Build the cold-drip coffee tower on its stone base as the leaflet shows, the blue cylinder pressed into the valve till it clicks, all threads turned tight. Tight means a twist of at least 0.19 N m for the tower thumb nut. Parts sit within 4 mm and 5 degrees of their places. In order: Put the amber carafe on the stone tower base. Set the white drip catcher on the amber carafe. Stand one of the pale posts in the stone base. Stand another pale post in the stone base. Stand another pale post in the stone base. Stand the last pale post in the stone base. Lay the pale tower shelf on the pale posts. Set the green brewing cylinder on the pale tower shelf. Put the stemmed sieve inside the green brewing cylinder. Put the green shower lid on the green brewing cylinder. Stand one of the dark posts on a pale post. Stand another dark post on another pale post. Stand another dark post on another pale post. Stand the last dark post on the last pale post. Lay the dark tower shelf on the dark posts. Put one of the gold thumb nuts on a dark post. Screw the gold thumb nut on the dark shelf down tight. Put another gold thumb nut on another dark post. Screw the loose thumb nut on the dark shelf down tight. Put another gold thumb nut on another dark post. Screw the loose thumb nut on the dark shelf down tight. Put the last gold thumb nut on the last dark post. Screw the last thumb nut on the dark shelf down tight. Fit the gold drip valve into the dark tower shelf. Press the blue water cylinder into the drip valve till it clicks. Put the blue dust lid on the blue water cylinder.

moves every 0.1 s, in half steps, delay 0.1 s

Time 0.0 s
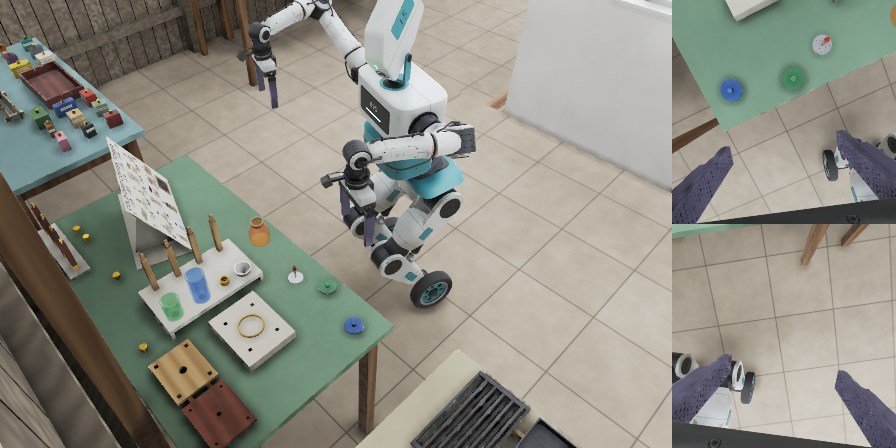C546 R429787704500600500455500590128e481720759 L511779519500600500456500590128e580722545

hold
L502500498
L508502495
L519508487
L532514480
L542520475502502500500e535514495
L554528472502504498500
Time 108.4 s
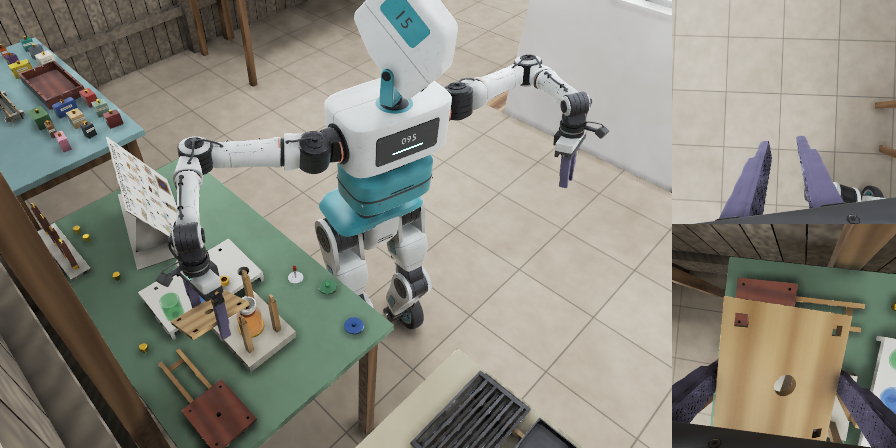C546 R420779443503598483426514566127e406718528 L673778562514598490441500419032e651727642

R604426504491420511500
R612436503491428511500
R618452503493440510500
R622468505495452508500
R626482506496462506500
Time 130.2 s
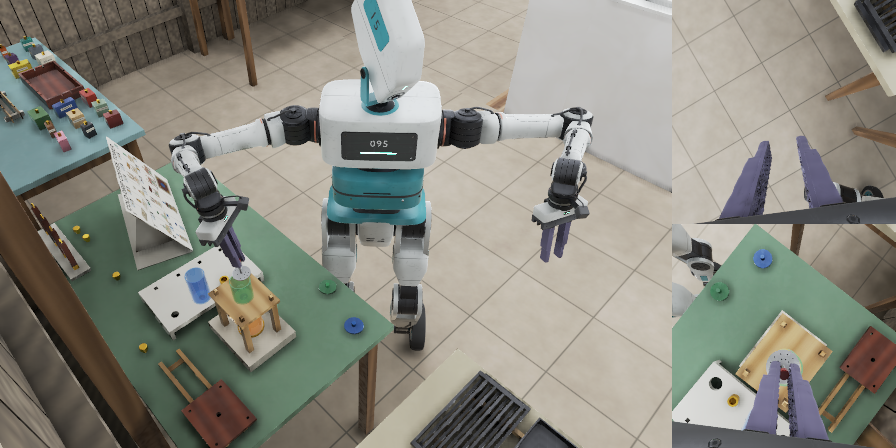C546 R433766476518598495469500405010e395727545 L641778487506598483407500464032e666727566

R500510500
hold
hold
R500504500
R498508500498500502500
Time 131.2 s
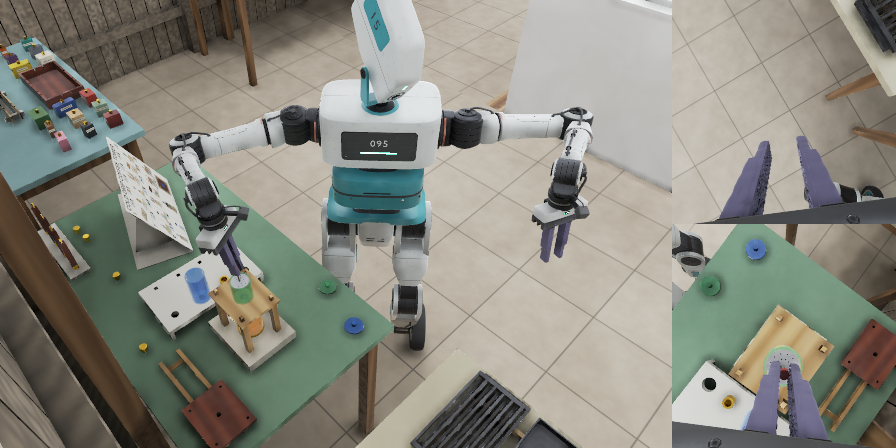C546 R431773476516598493468499405010e394728547 L641778487506598484407500464032e666727566

hold
R500514500
R500530500
R500538500
R500538500
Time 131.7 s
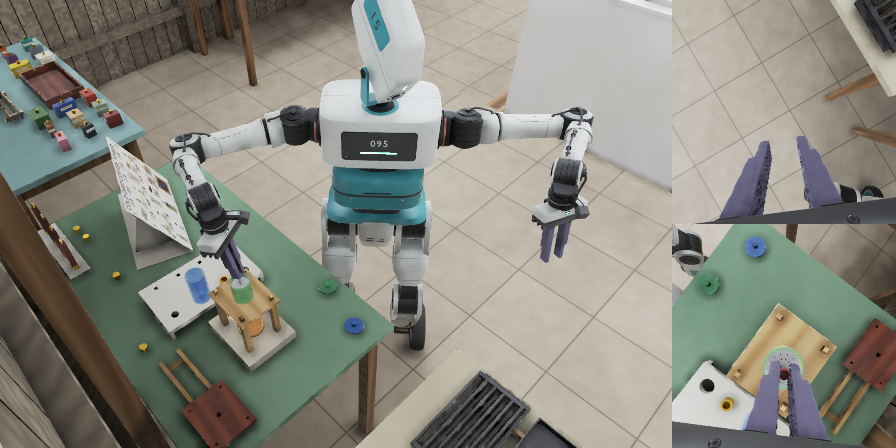C546 R431778476516598493468499405010e394729548 L641778487506598483407500464032e666727566

R500538500
R500538500
R500534500
R500530500
R500516500
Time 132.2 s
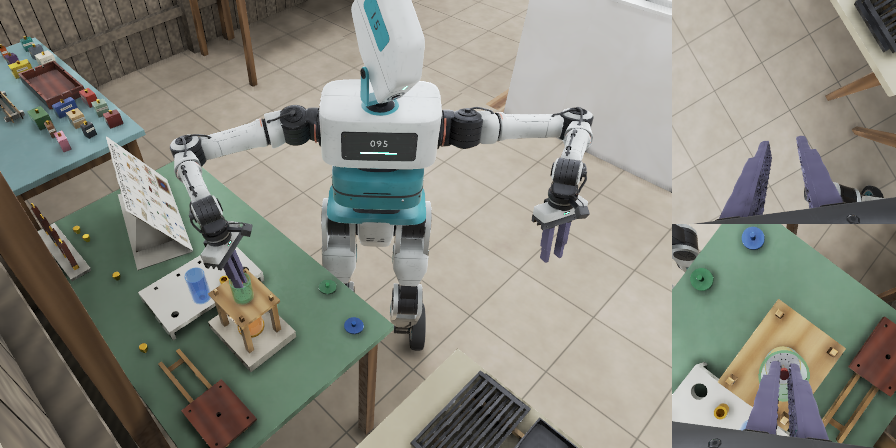C546 R432787476516598493468499405010e394731550 L641778487506598483407500464032e666727566

R500506500500500500511
hold
hold
hold
R500496500
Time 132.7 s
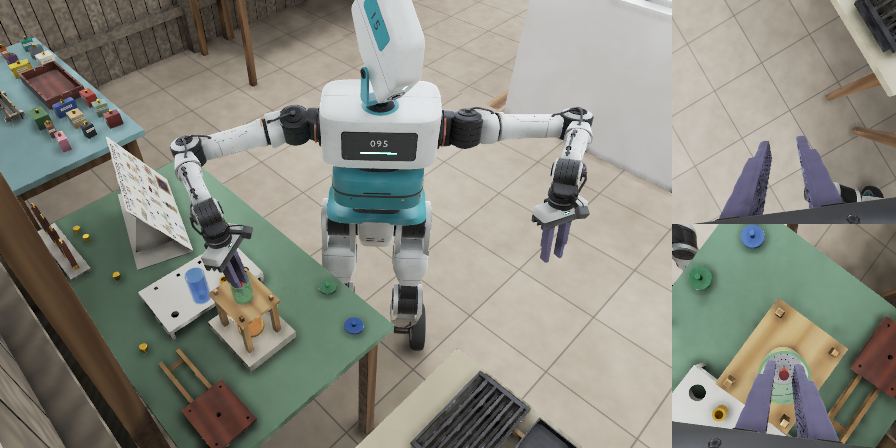C546 R431789476516598494468499405021e394732550 L641778487506598484407500464032e666727566

R500472500e500488496
R502446502500498500500e500482494
R515434513500492502500
R536438525500482502504
R565464547502468502500
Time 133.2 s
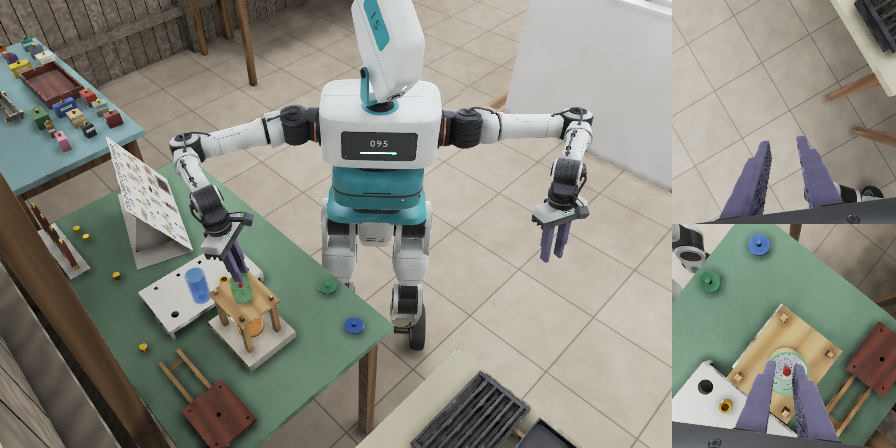C546 R434778478515599494472498404021e394729549 L641778487507598483407500464032e666727566

R587494565502458502507
R597514572504452502500
R597522572504450500503
R593538569504448500500
R587556565502448498500
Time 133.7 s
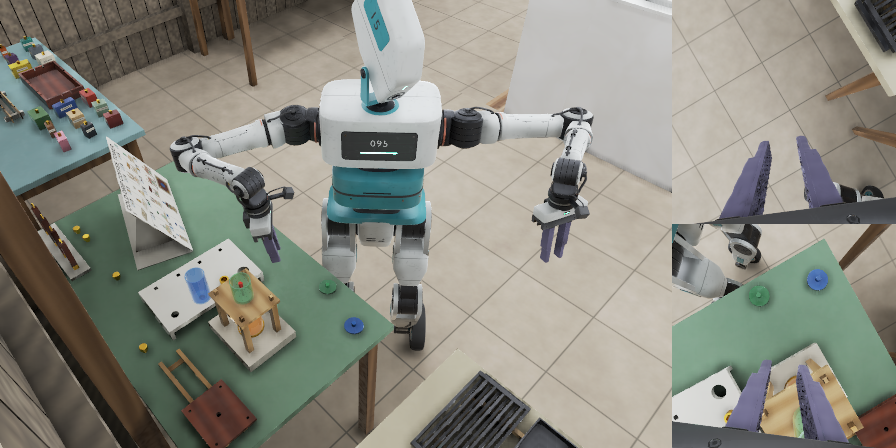C546 R458778495514599501513500401031e395729545 L641778487507598484407500464032e666727566

R576576558504448496500e516528469
R566590551504448496504e521536467
R559598545502450496500e522544470
R553602540502452496500e524550472
R549602538502454494500
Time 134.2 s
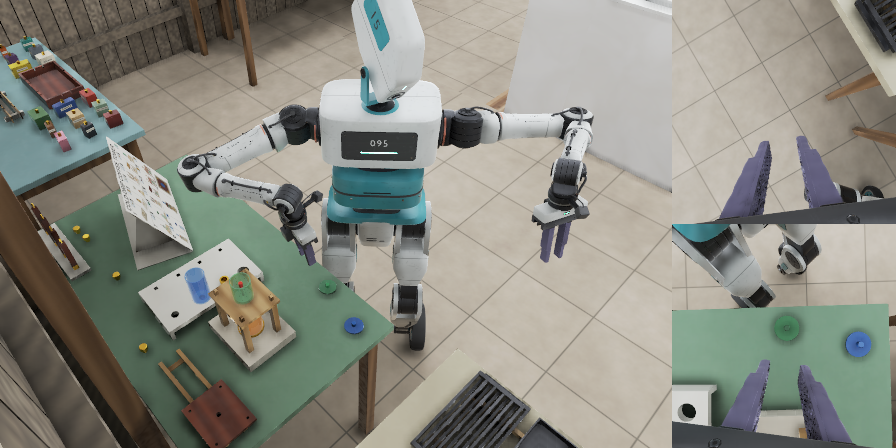C546 R477802510512599511559502419035e400739536 L641778487507598484407500464032e666727566

R547604536502456494500
R538606531502464494500
R528602522500472496503
R515580511500484498500
R506554504500494498500
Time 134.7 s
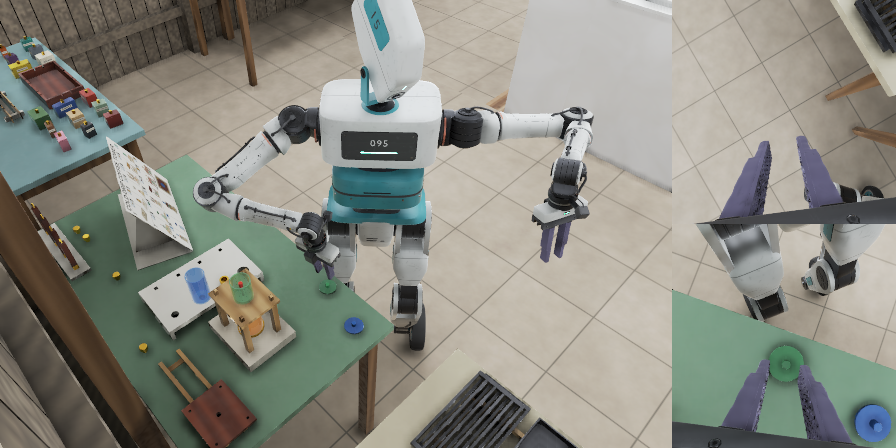C546 R487830518511598518583501444035e408754531 L641778487507598483407500464032e666727566

R500528500
hold
R500500500498500500500
hold
hold
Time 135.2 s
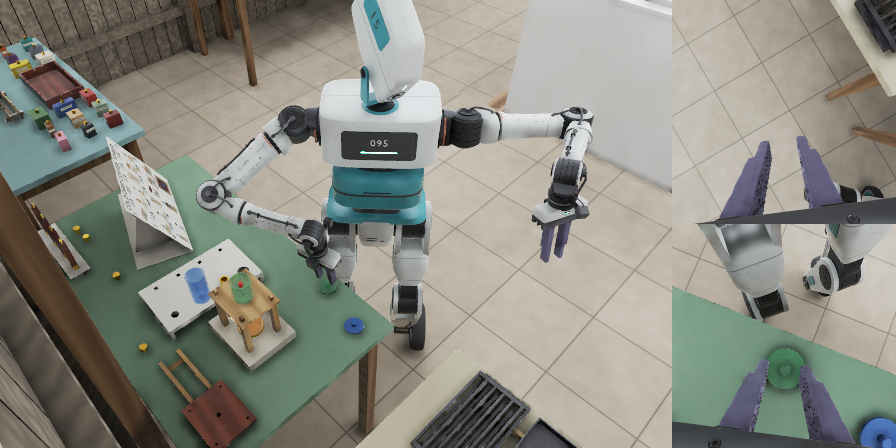C546 R487835518511598517584500445038e410757531 L641778487506598483407500464032e666727566

hold
R502516496
R504532496
R504536498
R500532500500500500462
R500518500
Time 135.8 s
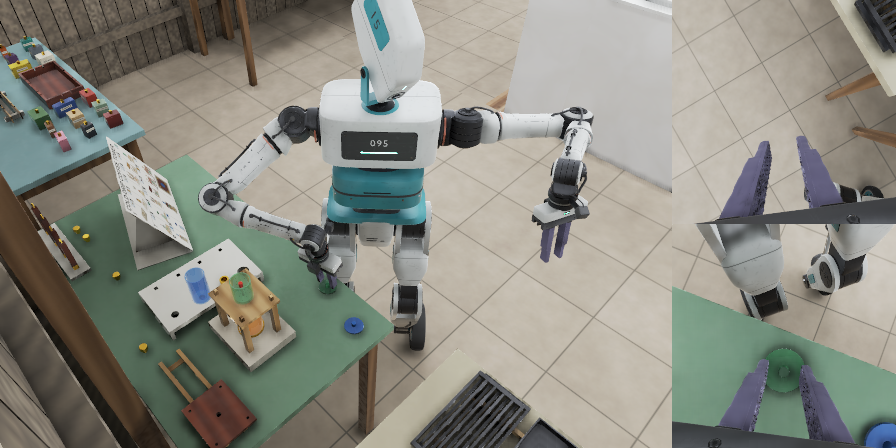C546 R488841517511598517584500445038e411760531 L641778487506598484407500464032e666727566

R500506500
hold
hold
hold
R500496500
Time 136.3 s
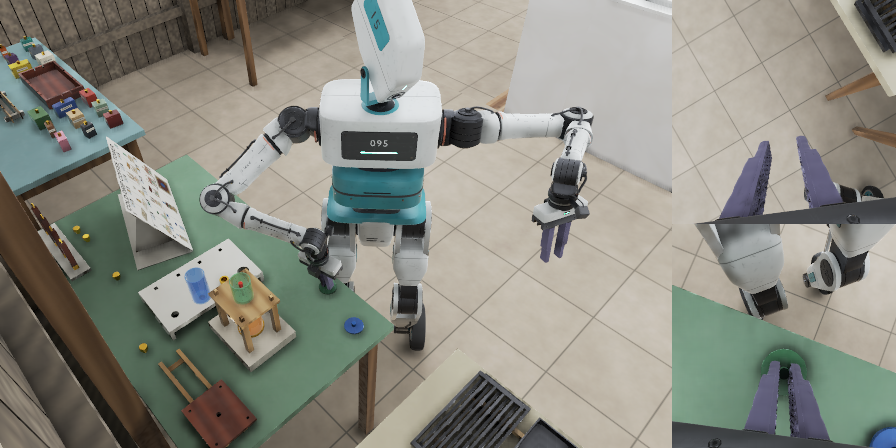C546 R488843517511598517583500445012e411760532 L641778487506598483407500464032e666727566

R500472500
R498442498498502500500
R494410494500508500500
R485390489500514502500e479446492
R470386478500522502500
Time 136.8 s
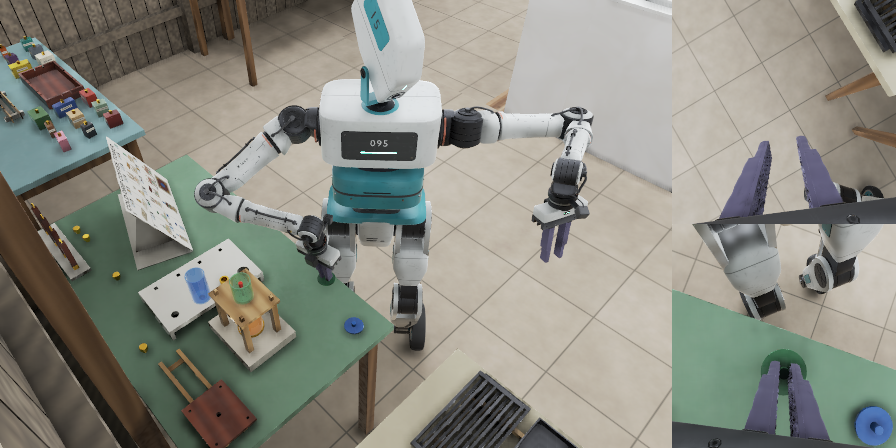C546 R487828516512598516581499441011e409756531 L641778487506598483407500464032e666727566

R458388469500530502500
R452388466502536502500
R453388464500536502500
R453390462500536502500
R451390462500536500500
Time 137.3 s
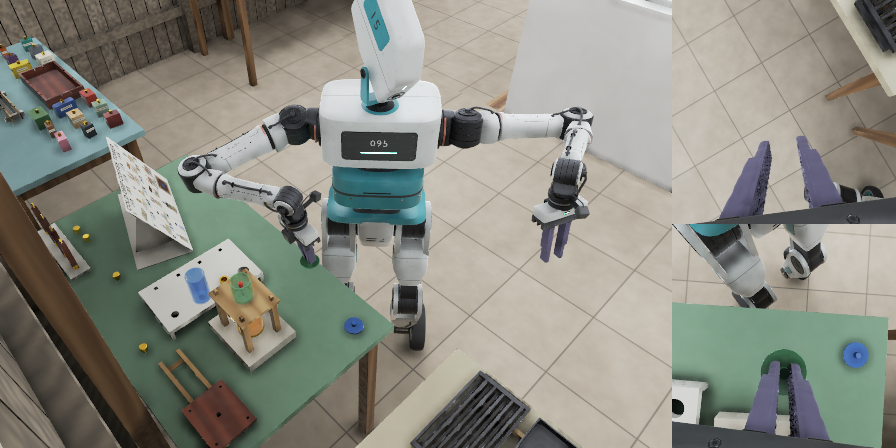C546 R474794507515598510557499418011e399737537 L641778487506598483407500464032e666727566

R445394458500538500500
R437402453500540500500
R426420444502540500500
R413442435502540498500
R403466428500540498500
